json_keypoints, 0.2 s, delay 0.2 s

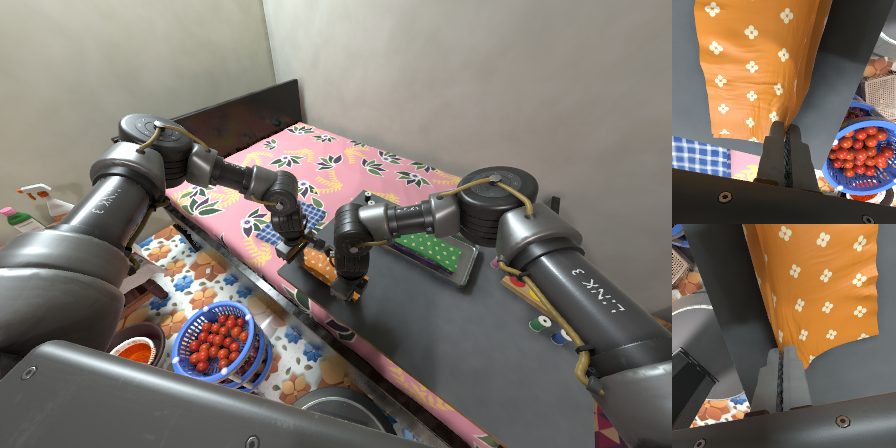R 424 43 782, 3 -1 -100, 92 -40 4, 2. L 506 219 781, 4 -2 -100, -92 40 -4, 3. Base. Head 12 47. Camera 129 17 1396, 67 14 -73, 21 -98 0
{"right": {"points": [420.3, 44.0, 901.9, 414.4, 47.3, 781.6, 434.6, 38.4, 782.4]}, "left": {"points": [500.9, 221.5, 901.2, 495.1, 223.9, 780.8, 516.2, 214.7, 781.8]}, "base": [0.0, 0.0, 0.000], "head": [0.214, 0.818]}

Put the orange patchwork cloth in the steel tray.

{"right": {"points": [420.7, 40.9, 919.7, 416.7, 42.9, 799.2, 437.9, 33.4, 800.6]}, "left": {"points": [501.3, 219.2, 919.8, 499.6, 219.6, 799.4, 517.8, 211.5, 800.7]}, "base": [0.1, 0.0, 0.000]}
